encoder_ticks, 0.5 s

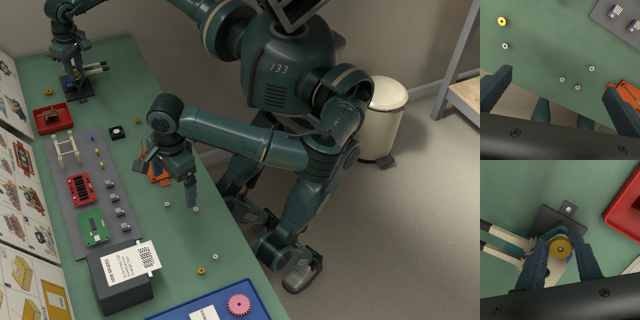R joints -35 109 35 90 -74 89 -104, 426 -480 909, 0 0 -100, 90 43 0, 31. L joints 109 28 -89 79 -75 103 -127, 508 134 990, 0 0 -100, 0 -100 0, 110. Torso joints 260. Base. Camera 899 772 1839, -47 -51 -72, -75 66 2
1648,3292,2450,3073,1201,3058,862,31,3290,2365,1033,2951,1196,3215,606,110,260,0,0,2048

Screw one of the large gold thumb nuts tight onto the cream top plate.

1626,3285,2481,3069,1193,3068,265,12,3290,2365,1033,2950,1196,3215,606,110,260,0,0,2048
